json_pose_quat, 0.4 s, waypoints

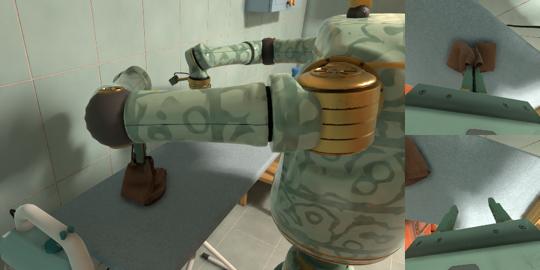R 451 -168 1009, 0 -1 -100, 35 -94 1, 70. L 504 73 985, -1 -5 -100, 17 -98 5, 4. Base. Camera 41 662 1416, 38 -81 -44, -90 -44 3
{"right": {"position": [0.451, -0.168, 1.009], "rotation": [0.005, 0.984, 0.179, 0.000], "gripper": 0.070}, "left": {"position": [0.504, 0.073, 0.985], "rotation": [0.026, 0.996, 0.087, -0.008], "gripper": 0.004}, "base": [0.000, 0.000, 0.000]}

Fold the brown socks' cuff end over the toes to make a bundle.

{"right": {"position": [0.451, -0.167, 1.009]}, "left": {"position": [0.515, 0.042, 0.931], "rotation": [0.013, 0.985, 0.173, -0.001], "gripper": 0.000}}
